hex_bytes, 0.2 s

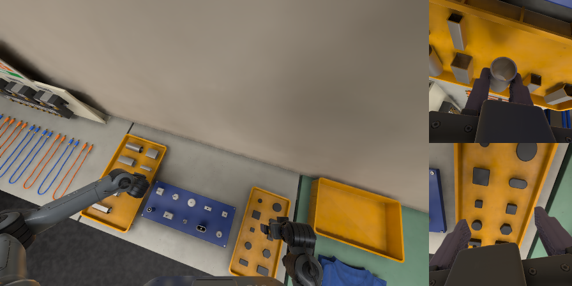R 249 768 -76, 0 100 0, 100 0 0, 94. L -403 856 125, -49 84 24, -29 10 -95, 31. Base. Head 0 69. Camera 941, 0 93 36, 100 0 0

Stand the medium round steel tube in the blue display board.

8008008008008008000007A17EB6148BF92C6F0FF6800800800800800
